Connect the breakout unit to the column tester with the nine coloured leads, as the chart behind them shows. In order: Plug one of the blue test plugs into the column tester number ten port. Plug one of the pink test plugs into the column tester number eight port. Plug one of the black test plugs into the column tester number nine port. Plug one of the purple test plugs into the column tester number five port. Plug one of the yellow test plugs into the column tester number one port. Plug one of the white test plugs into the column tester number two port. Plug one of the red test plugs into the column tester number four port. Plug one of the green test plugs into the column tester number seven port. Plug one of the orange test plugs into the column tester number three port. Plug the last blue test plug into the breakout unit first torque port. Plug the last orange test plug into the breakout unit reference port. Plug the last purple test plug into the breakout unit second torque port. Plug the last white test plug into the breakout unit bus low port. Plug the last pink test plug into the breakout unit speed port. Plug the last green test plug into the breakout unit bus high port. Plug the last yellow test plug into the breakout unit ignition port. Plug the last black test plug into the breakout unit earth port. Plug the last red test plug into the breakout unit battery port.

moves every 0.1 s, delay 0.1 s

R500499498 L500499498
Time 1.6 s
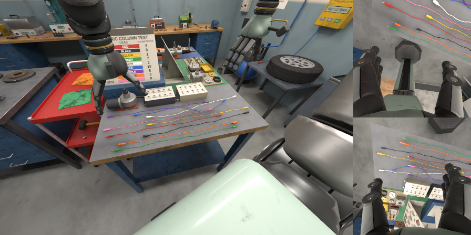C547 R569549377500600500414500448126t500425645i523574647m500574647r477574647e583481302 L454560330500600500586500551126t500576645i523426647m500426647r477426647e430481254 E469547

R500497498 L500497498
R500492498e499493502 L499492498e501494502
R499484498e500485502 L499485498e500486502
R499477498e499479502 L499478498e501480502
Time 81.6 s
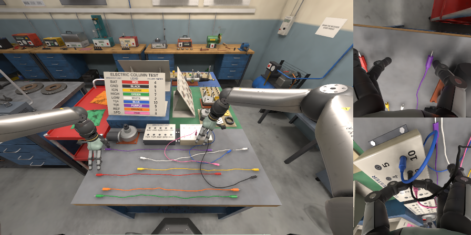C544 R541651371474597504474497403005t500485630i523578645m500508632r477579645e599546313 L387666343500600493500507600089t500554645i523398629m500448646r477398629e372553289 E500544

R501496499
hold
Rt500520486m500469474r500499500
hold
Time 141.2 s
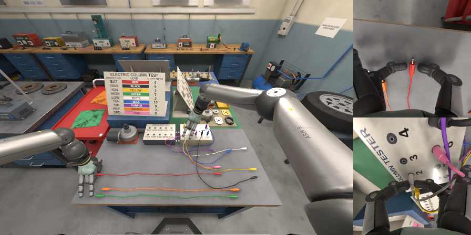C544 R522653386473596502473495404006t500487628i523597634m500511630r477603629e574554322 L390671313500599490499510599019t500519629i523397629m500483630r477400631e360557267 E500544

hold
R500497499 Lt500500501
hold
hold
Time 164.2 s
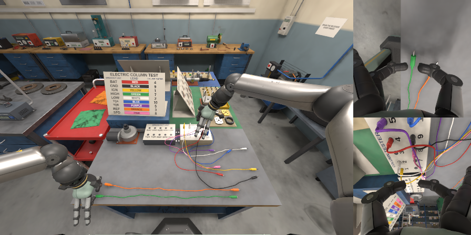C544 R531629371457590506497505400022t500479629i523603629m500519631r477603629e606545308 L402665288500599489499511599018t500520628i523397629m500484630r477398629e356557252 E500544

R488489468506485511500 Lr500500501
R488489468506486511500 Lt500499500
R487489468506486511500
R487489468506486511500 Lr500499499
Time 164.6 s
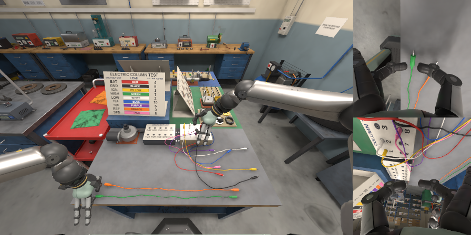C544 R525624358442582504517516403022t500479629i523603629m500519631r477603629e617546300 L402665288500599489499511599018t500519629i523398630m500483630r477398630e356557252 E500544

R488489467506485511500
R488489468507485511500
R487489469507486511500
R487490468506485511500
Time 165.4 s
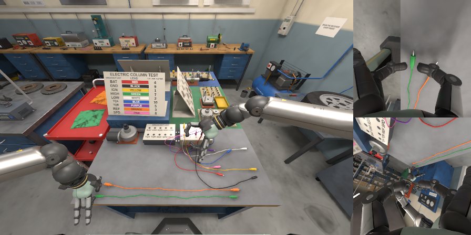C544 R513615331421560488545544422022t500479629i523603629m500519631r477603629e627552290 L402665288500599489499511599018t500519629i523399630m500483630r477399630e356557252 E500544

R495496487502494504500
R498497493501497502500
hold
hold
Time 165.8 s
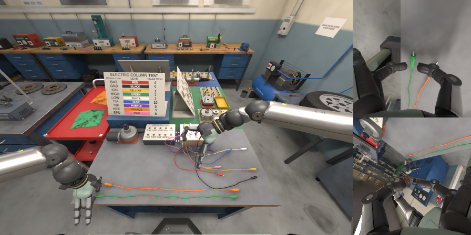C544 R510613325418555483549551429022t500479629i523603629m500519631r477603629e628553289 L402665288500599489499511599018t500519629i523399630m500483630r477399630e356557253 E500544

hold
L499503498
L497507498501501500500
L497510498
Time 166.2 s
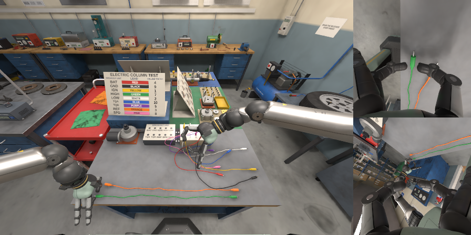C544 R510613325418555483549551429022t500479629i523603629m500519631r477603629e628553289 L402666287500599489499511599018t500519629i523399630m500483630r477399630e356557252 E500544

L498511498500501500500
L500510499500501500500
L501507499
L500504499
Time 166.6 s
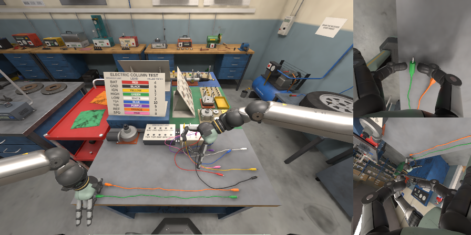C544 R510613325418555483549551429022t500479629i523603629m500519631r477603629e628553289 L401671287500599490501510599018t500519629i523399630m500483630r477399630e356558253 E500544

hold
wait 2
Lt500499500m500501500
Lt500496500m500505500
hold
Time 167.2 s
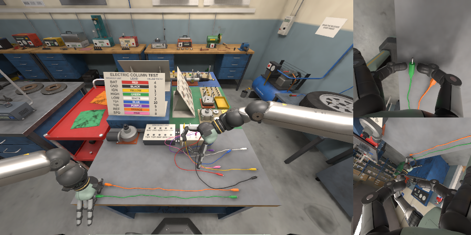C544 R510613325418555483549551429022t500479629i523603629m500519631r477603629e628553289 L401671288500599490501510599017t500518628i523399630m500484630r477399630e356558254 E500544

L501500498500501500500t500496501m500505500
Lt500497501m500505500
L501500499500500500500t500502501m500501500
L500500499t500496497i500501500m500510494r500501500
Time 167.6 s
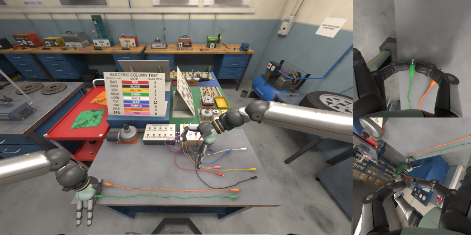C544 R510613325418555483549551429022t500479629i523603629m500519631r477603629e628553289 L401671287500599490502510599008t500514629i523399630m500488631r477399630e356558254 E500544

L500499499t500489493i500503503m500520486r500503503
L500492499t500484489i500506505m500525480r500506505
L501482500499501498500i500506505m500523483r500506505
L502468500497502496500t500484490i500506505m500525482r500506505
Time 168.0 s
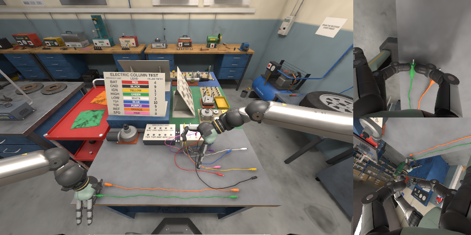C544 R510613325418555483549551429022t500479629i523603629m500519631r477603629e628553289 L401669287500599490502510599005t500513627i523403634m500491629r477403635e356558253 E500544

L505456502495502495500i500506504r500506504
L517455507493502493500
L531462513491503491500i500504502m500525481r500503502
L542473520490504490500i500505503r500505503e512489547
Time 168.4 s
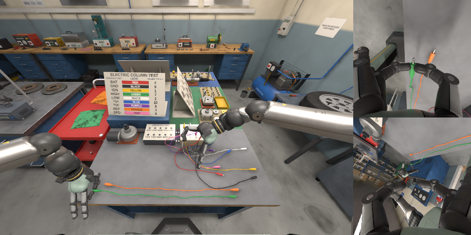C544 R510613325418555483549551429022t500479629i523603629m500519631r477603629e628553290 L407652290510598482506518598004t500513628i523411639m500491630r477410639e356555251 E500544

L548484522490504490500i500506503
L551488524491504490500i500506503
L551490522491504490500r500503501
L551490521491504489500i500505502r500503501
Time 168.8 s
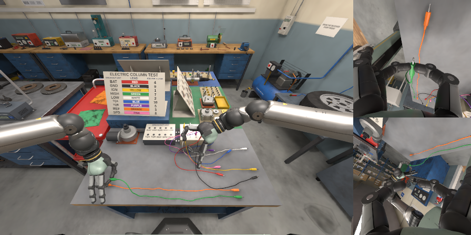C544 R510612325418555483549551429022t500479629i523603629m500519631r477603629e628553289 L427645299522592468515530594004t500513628i523417643m500491630r477415642e362551271 E500544

L551490521491503489500t500484489r500503501
L550490522492503490500i500504502r500504502e532500543
L551490523492503490500r500505502
L549491522492503490500
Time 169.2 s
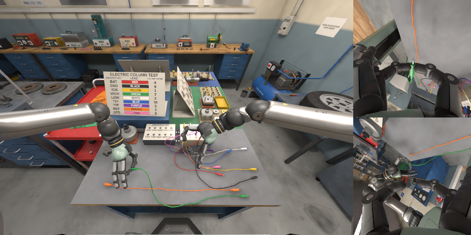C544 R510612325418555483549551429022t500479629i523603629m500519631r477603629e628553289 L446641308532584456523538589004t500513628i523421645m500491630r477419643e375551291 E500544

L549491522492503490500
L550490522492504490500
L551490522491504489500
L550491522492503489500
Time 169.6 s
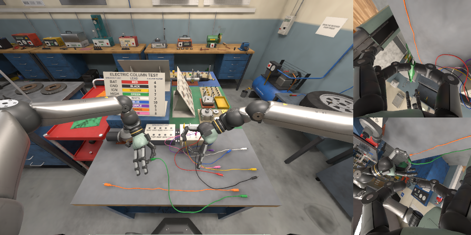C544 R510612325418555483549551429022t500479629i523603629m500519631r477603629e628553289 L471637319542570442536546581004t500513628i523423645m500491630r477423645e392554307 E500544

R500500499 L549491521492503490500
R498505501 L547491520492503491500
R495511504500499501500 L543492519493502491500
R491518508 L532494514495502493500
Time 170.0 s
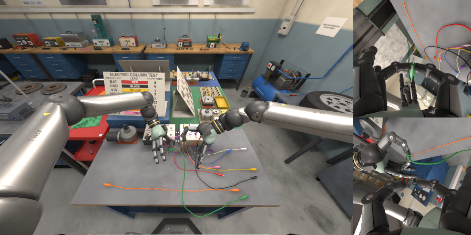C544 R509614325418555483549551429022t500479629i523603629m500519631r477603629e627553289 L492633328548556432546550573004t500513628i523423645m500491630r477423645e415557318 E500544

R488523512 L519496508497501496500
R487525512 L508497503499500498500
R488523510
R491517507 L498499498
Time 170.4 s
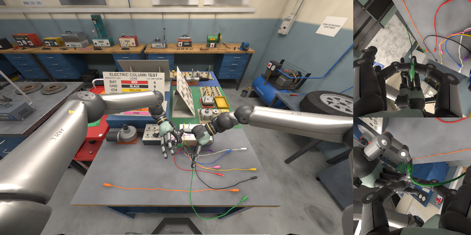C544 R504624330418554482549551430022t500479629i523603629m500519631r477603629e621558295 L500631332550550429550550571004t500513628i523423645m500491630r477423645e430557321 E500544

R494512504
R497506502
hold
hold
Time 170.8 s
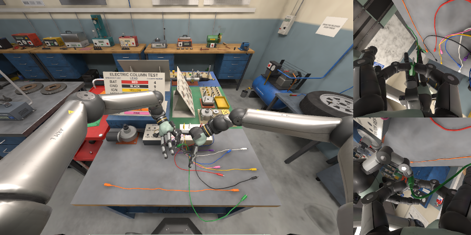C544 R503629332418554482549551430022t500479629i523603629m500519631r477603629e618561298 L500631332550550429550550571004t500513628i523423645m500491630r477423645e430557321 E500544

hold
hold
hold
R499499499 L498500498
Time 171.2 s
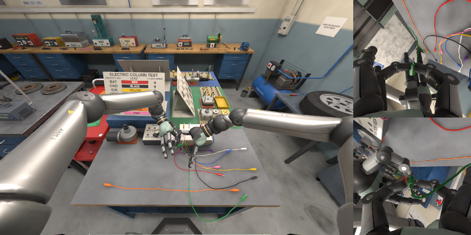C544 R503629332418554482549551430022t500479629i523603629m500519631r477603629e618561298 L500631332550550429550550571004t500513628i523423645m500491630r477423645e430557321 E500544

R498498500
L498499497
hold
hold
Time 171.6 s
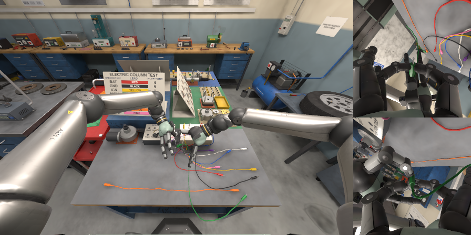C544 R502629333418554482549551430022t500479629i523603629m500519631r477603629e618560298 L499632332550550429550550571004t500513628i523423645m500491630r477423645e429557321 E500544

hold
R499501498t500501500m500499500
R499503497t500504500m500495500
Rt500505500
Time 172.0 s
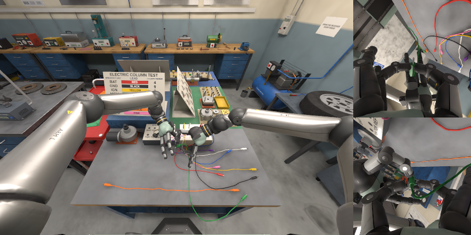C544 R502629332418554482549551430022t500479629i523603629m500519631r477603629e618561298 L499632332550550429550550571004t500513628i523423645m500491630r477423645e429557321 E500544

R499501498m500495500
Rt500504500m500495500
Rt500498500m500495500
Rm500495500
